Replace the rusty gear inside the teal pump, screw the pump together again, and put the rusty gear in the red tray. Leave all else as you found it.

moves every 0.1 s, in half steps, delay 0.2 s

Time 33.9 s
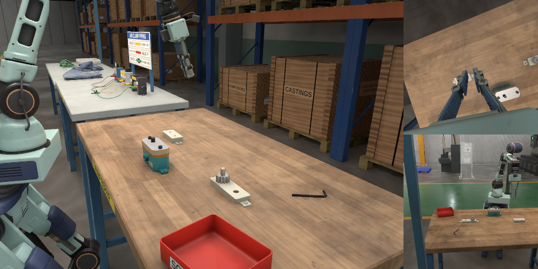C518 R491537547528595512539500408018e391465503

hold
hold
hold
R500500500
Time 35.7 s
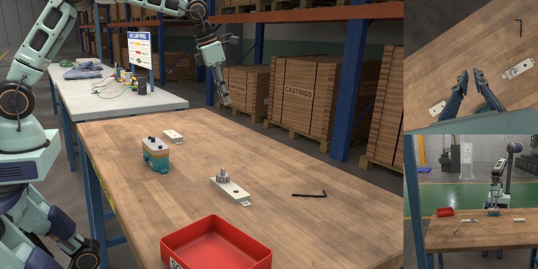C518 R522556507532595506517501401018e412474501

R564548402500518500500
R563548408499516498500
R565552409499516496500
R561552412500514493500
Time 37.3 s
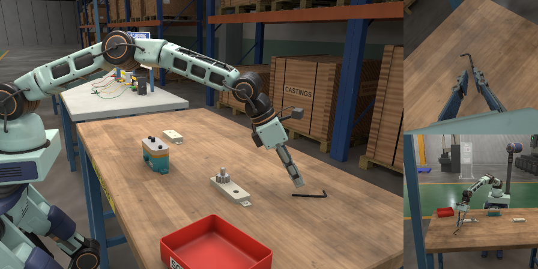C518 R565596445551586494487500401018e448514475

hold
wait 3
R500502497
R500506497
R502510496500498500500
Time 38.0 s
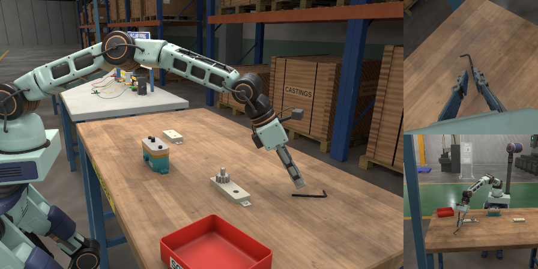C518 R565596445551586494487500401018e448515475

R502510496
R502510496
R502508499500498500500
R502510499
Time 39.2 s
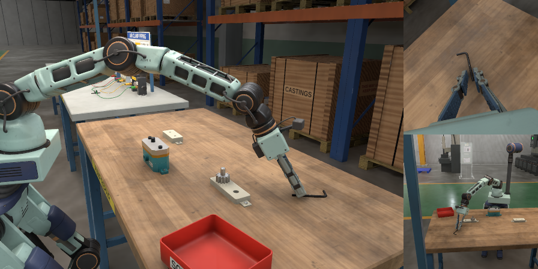C518 R566602443551586494489500401018e449518473

R500500500
hold
hold
hold
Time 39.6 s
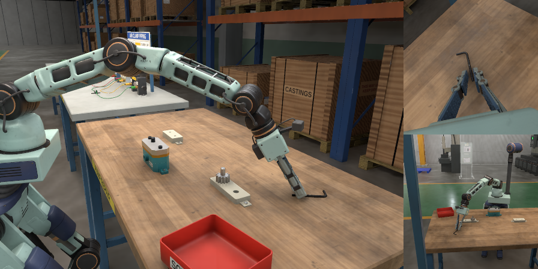C518 R566603444551586494489500401018e449519473

hold
hold
R500504500
R500506500500500500483
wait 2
R499506496
hold
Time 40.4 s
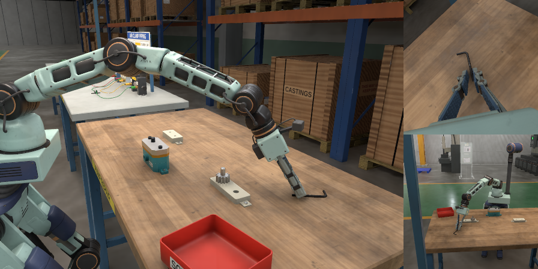C518 R566603444552586494489500401010e449519473

hold
R500504500
R500498500
R500492500
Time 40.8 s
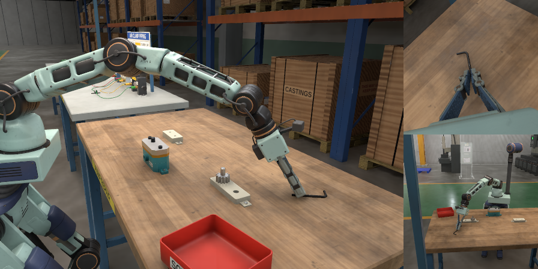C518 R566603443552586494489500401005e449519473

R500486500
R500482500
R500488500
R500494500
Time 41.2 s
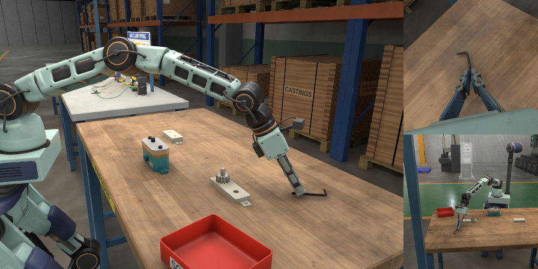C518 R566601443551586494489500401005e449518473

hold
hold
hold
Re500498493
R500500497e498498484
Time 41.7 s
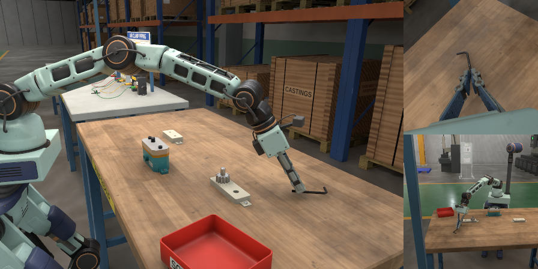C518 R566600444551586494489500401005e449517473

R500500497e496496478
R500500500500500500500e496496478
R492490506e492480489
R480474517e481456502
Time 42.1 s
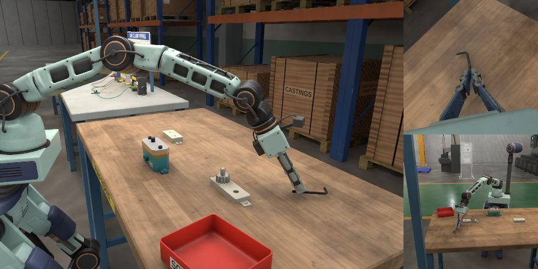C518 R566600443551586494489500401005e448517470

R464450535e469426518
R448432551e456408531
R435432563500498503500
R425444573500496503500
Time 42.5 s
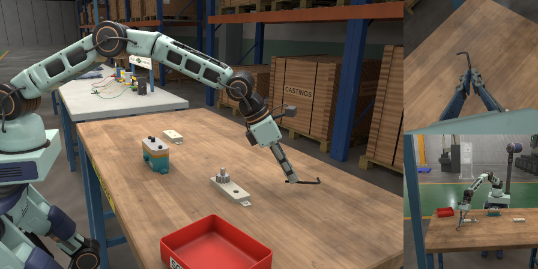C518 R560592449552585494489500401005e444507470

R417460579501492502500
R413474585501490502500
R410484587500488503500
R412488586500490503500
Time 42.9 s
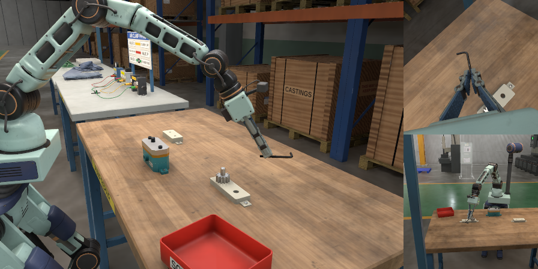C518 R544581465552585496493500400000e430487479

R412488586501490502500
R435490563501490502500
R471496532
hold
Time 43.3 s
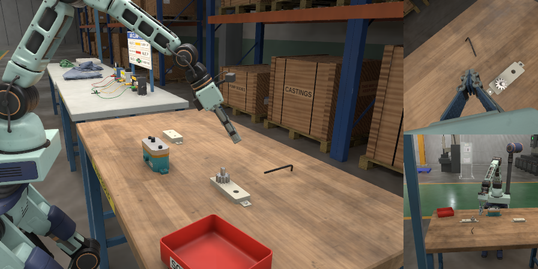C518 R524578484553585500502500400000e415473486

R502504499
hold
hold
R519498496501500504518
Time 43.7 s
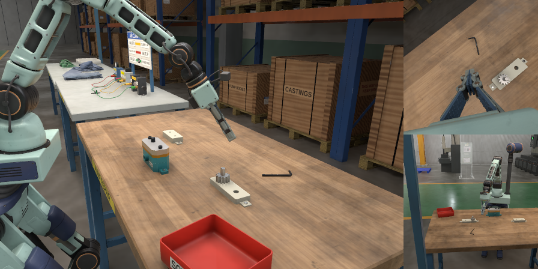C518 R523578486552586501503500400000e412472486

R542496489500502510500
R570498480499502516500
R589500476499502518500
R597512473500502513500
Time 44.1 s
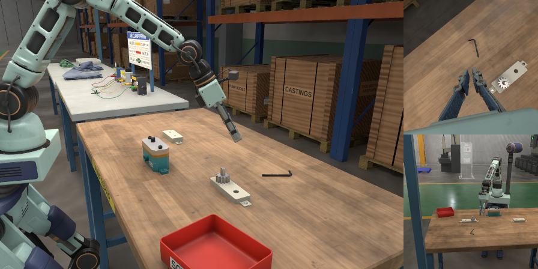C518 R529577484547588501502500400018e416474486

R595526474500502507500
R579540479500502500500
R565550484498500491500
R552556489500500483500
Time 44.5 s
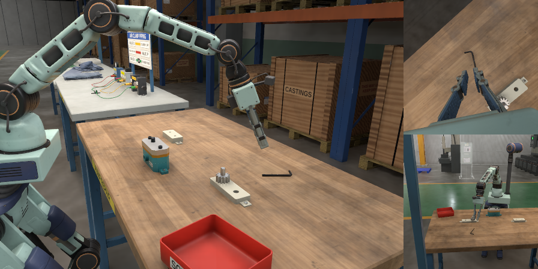C518 R549582478538592500501500400018e435492484

R541562492500500480500
R530556493501500482500
R521540494499500486500
R510518497
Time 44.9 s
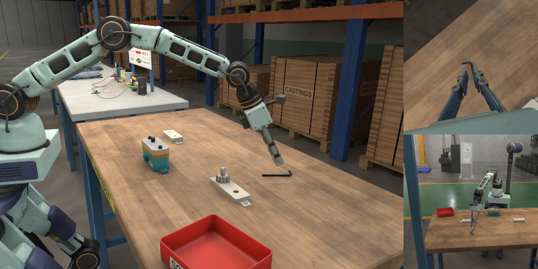C518 R559595476547588500500500400018e443504482

hold
R501498502500500497500
hold
hold
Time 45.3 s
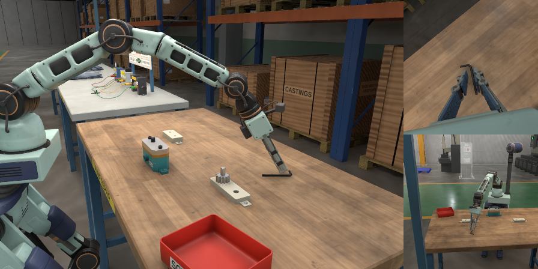C518 R561599475551586500500500400018e444506482

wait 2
R499502498
R496504498500502500500
R493506498501504502500
R494506499500504500500
R496508498
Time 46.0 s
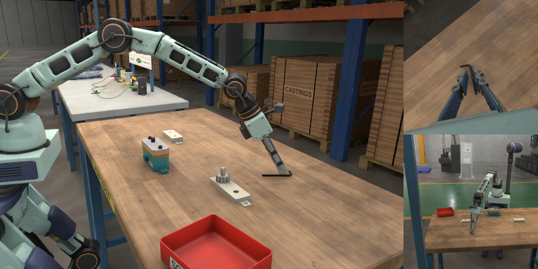C518 R561599475552586500500500400018e444505482

R499510498500502500500
R499512498
R500512500
R500512500
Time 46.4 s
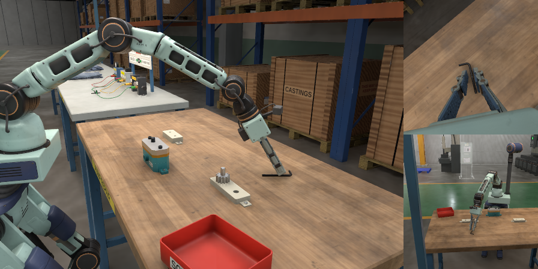C518 R560601475551586499497500400018e444505482

R500510500
R500510500
R500500500
hold
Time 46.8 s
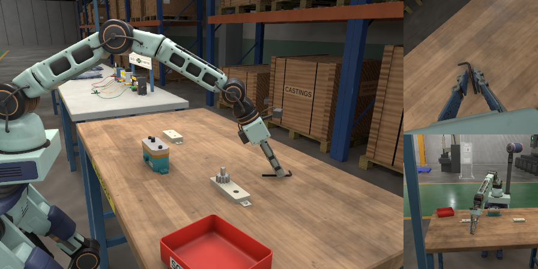C518 R560603475552586499497500400018e444506483

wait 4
R500504500
R500506500500500500482
R500508500
hold
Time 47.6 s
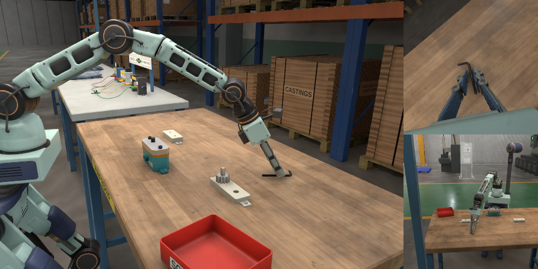C518 R560603475551586499497500400018e444506483

R499506496
hold
hold
hold
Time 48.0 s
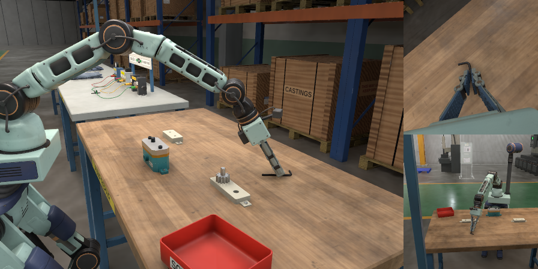C518 R560603475552586499497500400006e444506482

R499500498
R499494498
R500486500
R502480499
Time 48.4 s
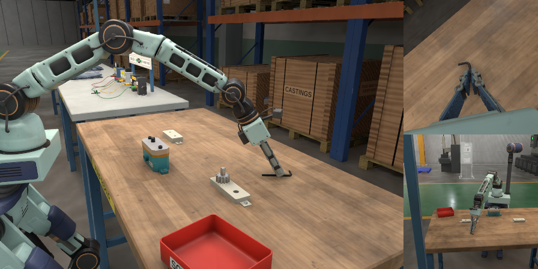C518 R560603475551586499497500400006e444506482

R500486500
hold
hold
hold
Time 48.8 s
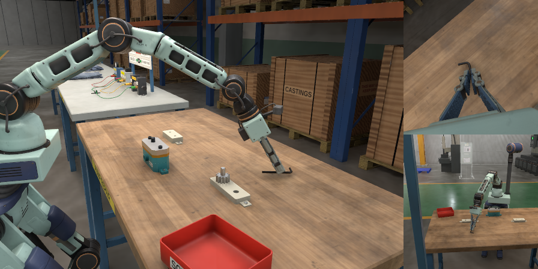C518 R560600475551586499497500400006e443505483

R489482508
R476462521
R458438537
R443428550500498500500
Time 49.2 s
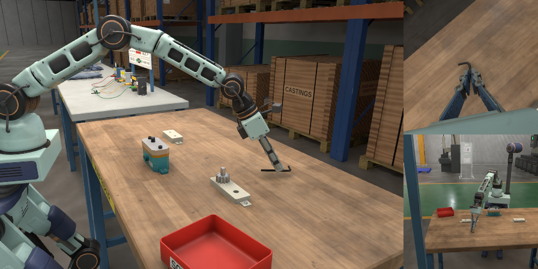C518 R558598476552586499497500400006e443503483

R429434563501496502500
R420450570500494503500
R413468577500492503500
R408478581501490502500
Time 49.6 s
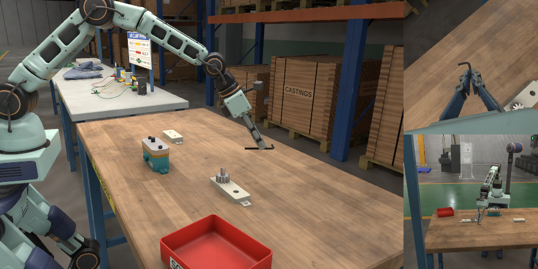C518 R545584488552585500499501400006e431488488

R407484579501488502500
R407484582500488503500
R408484584500488503500
R408484581500490503500
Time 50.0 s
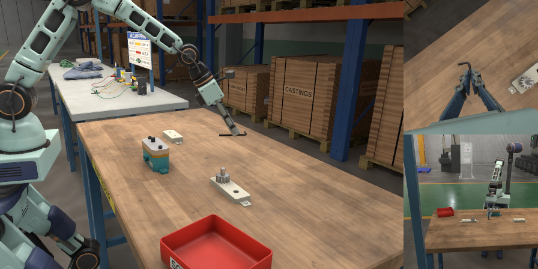C518 R525579505552585504507500400006e415475494

R410486580500490500500
R410486580500488500500
R410490580500488503500
R407496582500490503500
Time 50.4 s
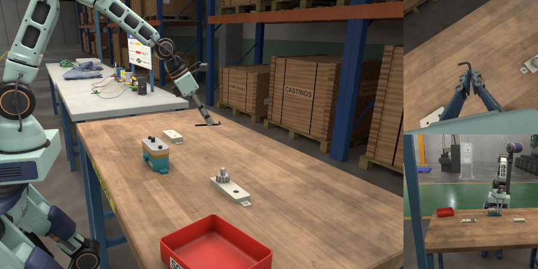C518 R504575522552585508516500401006e400467499

R407502582500490500500
R410508580500490500500
R410512580501490502500
R408514581501490502500
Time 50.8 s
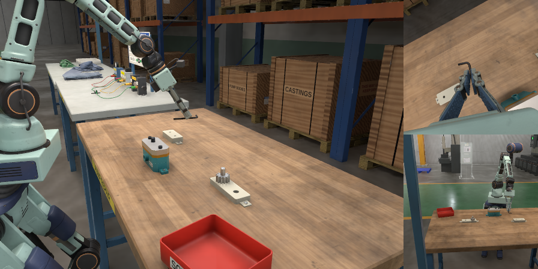C518 R484575540550585512524500403006e386463501

R408514581500490500500
R408516581500490500500
R408518581500490500500
R407518582501490502500
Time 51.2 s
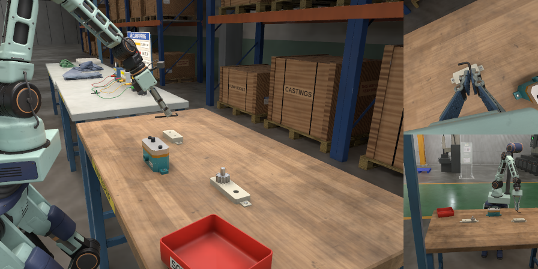C518 R464578557549585516531500405006e378462503

R408520581501490502500
R413524577500492500500e490508527
R426534568500492500500e503512530
R438544557501494502500e498516544
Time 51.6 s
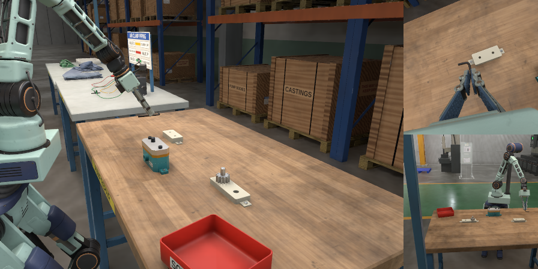C518 R444582575548586520538500408006e371463509

R446556548501496502500e486522555
R454558542501496502500e480526560
R466550531e478524551
R474538522502498499500e482520539
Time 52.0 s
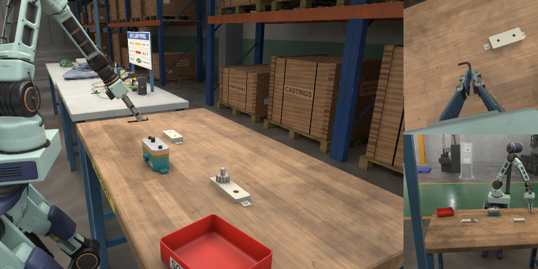C518 R430592587547586521541500409006e370466519

R486520511502498499500e490512520
R495506504e496504505
hold
hold
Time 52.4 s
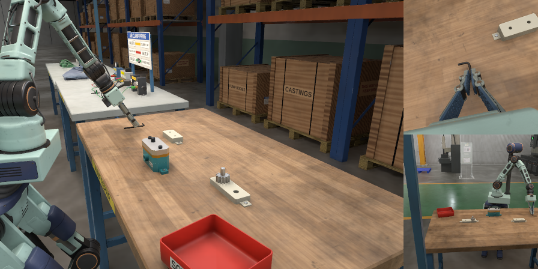C518 R425599591547586522543500410006e366471527

hold
R502504499
R500510500
R500512500
R500510500
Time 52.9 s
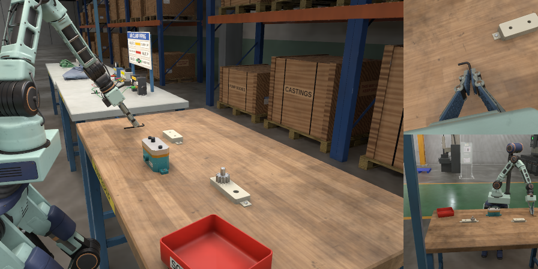C518 R426600590546586522543500410006e366471527

R500510500
R500510500
R500510500
R499512498
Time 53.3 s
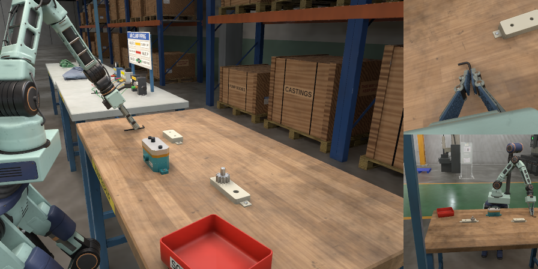C518 R426602590546586522543500410006e365472530

R500500500
hold
hold
hold
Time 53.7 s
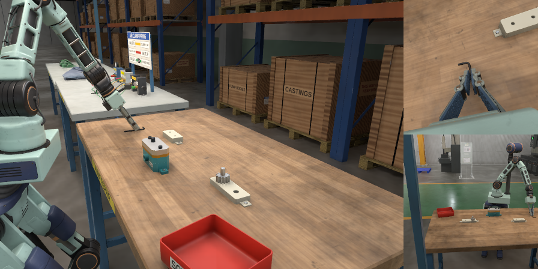C518 R426603590546586522543500410006e364473531

hold
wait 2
R500500500500500500514
R500498500
hold
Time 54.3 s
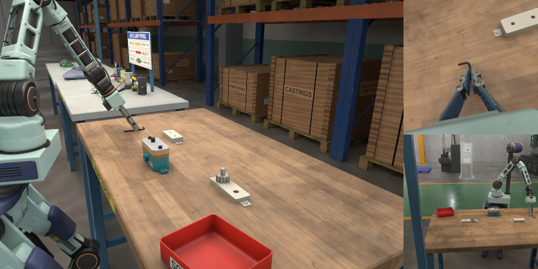C518 R426603590546586522543500410006e364473531

hold
R500500500
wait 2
R500476500498498501500
R500456500498492501500
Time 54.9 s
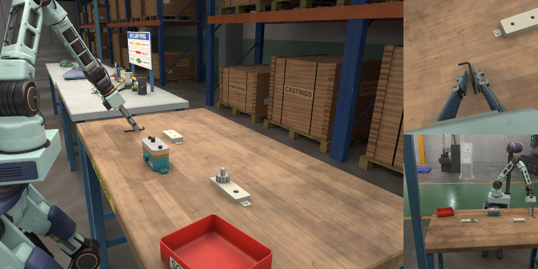C518 R426603590546586522543500410020e364473530

R502464499496476505500
R502488499494460509500
R506496501493454510500
R503496500493452510500e564492462
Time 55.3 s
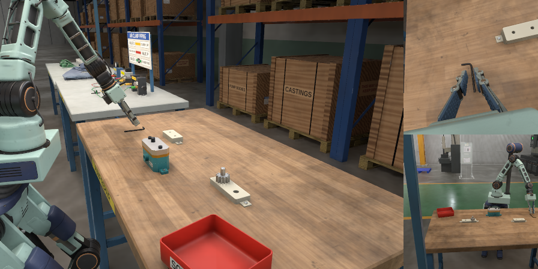C518 R425596591541587526554500416020e369469523

R501496502490448510500
R500498503489446508500e569504466
R504500502489444508500
R501500502489442508500
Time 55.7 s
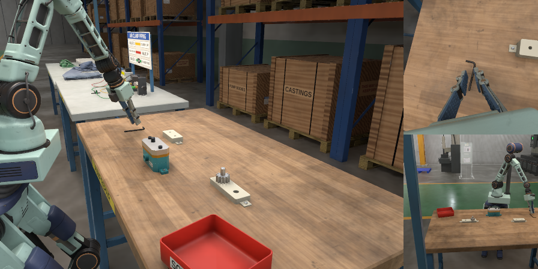C518 R426595591524591533581500441020e384467514

R503500500486428505500
R504502502485408504500e592534479
R507502502487394502497
R507504502490388500497
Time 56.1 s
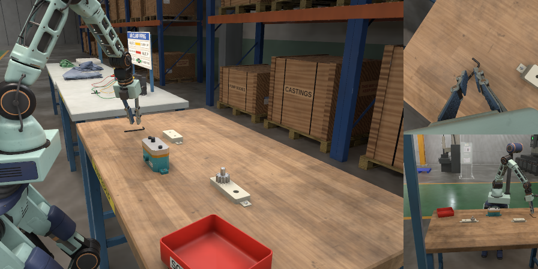C518 R427595591504595530599499488020e400470508

R508506501494386499500
R507508502497384500500
R507510502501384502500
R506510501502388506500
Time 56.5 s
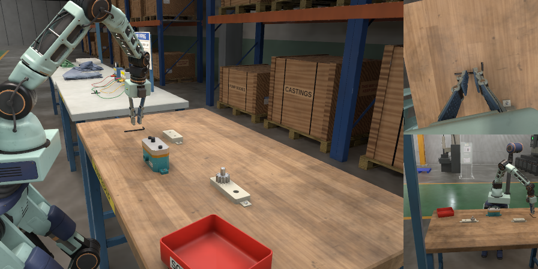C518 R428595592483597518576501566017e420481506

R506510501503390510500
R507512502501392512500
R506510501500406510500
R503508500499430508500
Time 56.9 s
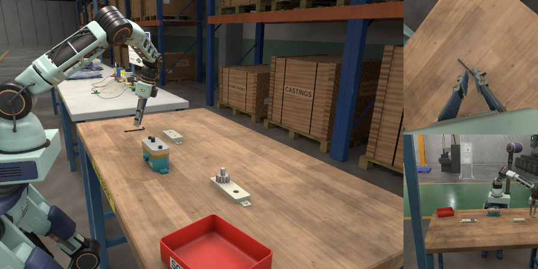C518 R430597593470595500501500600017e433498511

R502504499499458506500
R502502499498482501500
hold
hold
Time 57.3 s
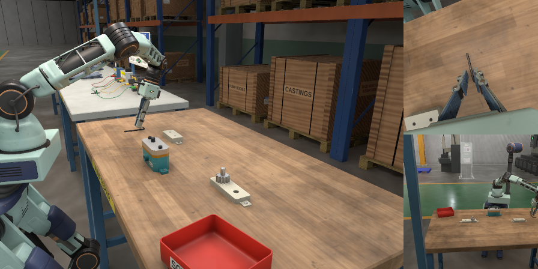C518 R431599593468594485457500590017e436509520

hold
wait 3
R498502501500502500500
R500506503500504500500
R501510504502504499500
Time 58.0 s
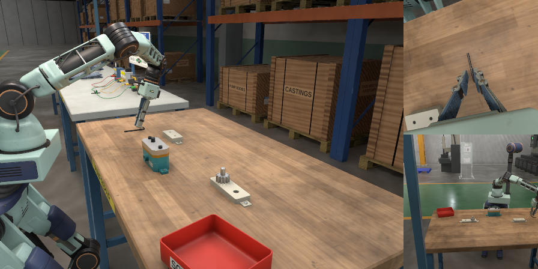C518 R431598593469594485457500590017e436509521

R501512502
R500512500
R500512500
R500510500
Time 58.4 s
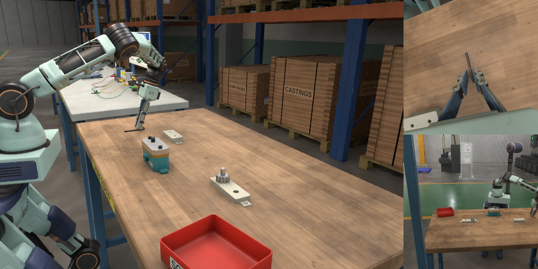C518 R431601593469594486459500591017e436510520

R500510500
R500500500
hold
hold
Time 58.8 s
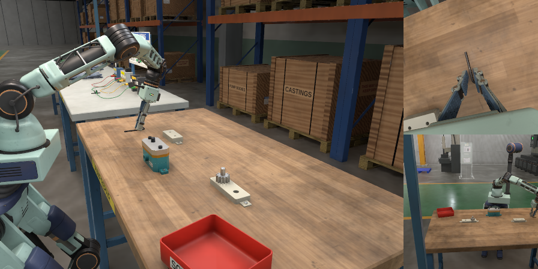C518 R431602593469594487459500591017e436511521

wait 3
R500504500
R500506500500500500483
hold
hold
R502506499498500501500
hold
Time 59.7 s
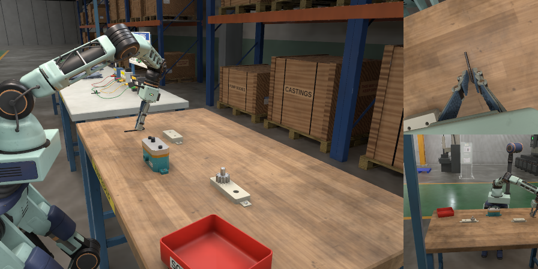C518 R431602594469594487459499591011e436510521

hold
R500504497
R500498497
R502492499
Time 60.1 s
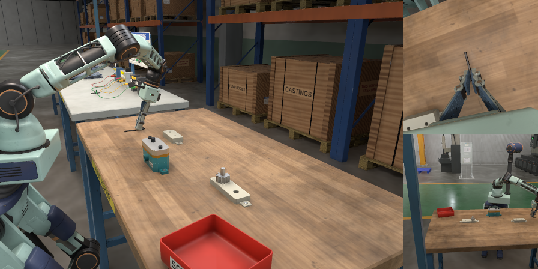C518 R431602594468594487459499591006e436511521

R500486500
R500484500
R500488500
hold
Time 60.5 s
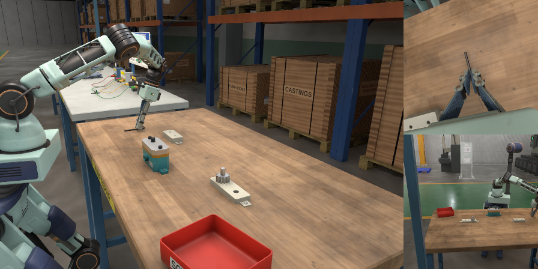C518 R431601593469594486459500591006e436510521

hold
hold
R502478499504500495500
R505452496506500488500
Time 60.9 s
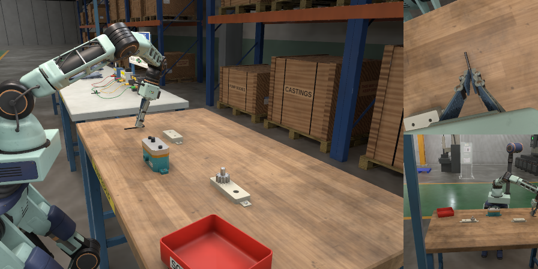C518 R431599593469594486459500591006e436509520

R510422493509502478500
R516408491511506472500
R522412486515510464500
R528426481516514458500
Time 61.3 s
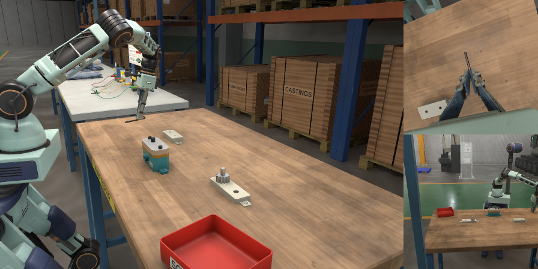C518 R432587592480598492460500592006e432500516

R532440479515516456500
R535450476512518456500
R534460475511520454500
R535468476510522453500
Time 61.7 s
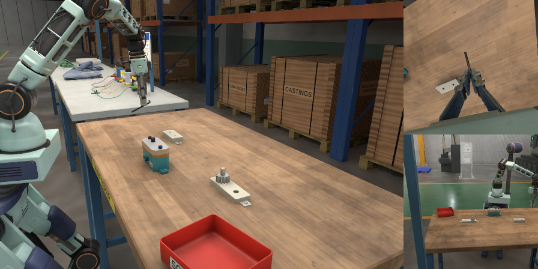C518 R439572588511599504470500596006e418479504

R536474475508522454500
R538478474505522454500
R537486472504522452500
R536494471501524452500e481498524
